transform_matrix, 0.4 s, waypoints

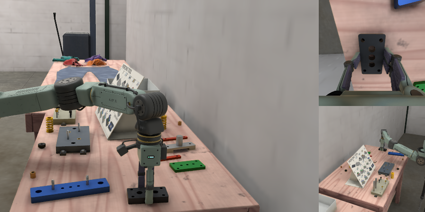R 690 -477 21, 0 0 -100, 25 97 0, 58. Base. Camera 345 -1298 497, 40 88 -25, 91 -40 4
matrix: -0.968 0.251 0.000 0.690 0.251 0.968 0.003 -0.477 0.000 0.003 -1.000 0.021; gripper: 0.058
base: 0.000 0.000 0.000

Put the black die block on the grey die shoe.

matrix: -0.754 0.657 0.000 0.663 0.657 0.754 0.002 -0.349 0.002 0.001 -1.000 0.075; gripper: 0.050
